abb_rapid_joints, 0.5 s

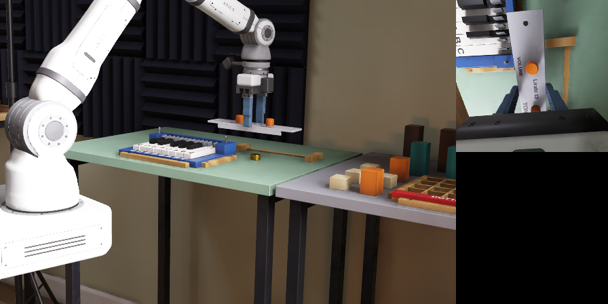R joints 1 31 86 0 64 -107, 643 -7 877, -1 0 -100, 96 28 -1, 51. Torso joints 337. Base. Camera -552 -1255 1119, 65 73 -18, 75 -66 3
MoveAbsJ [0.6,30.8,85.7,-0.1,64.2,-107.0], vmax, fine, tool0;
g_MoveTo 51.2;
Set_torso [337.1];
Set_base [0.0,0.0,0.0];

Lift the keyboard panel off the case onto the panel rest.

MoveAbsJ [1.7,31.9,84.6,-0.3,64.0,-108.0], vmax, fine, tool0;
g_MoveTo 45.2;
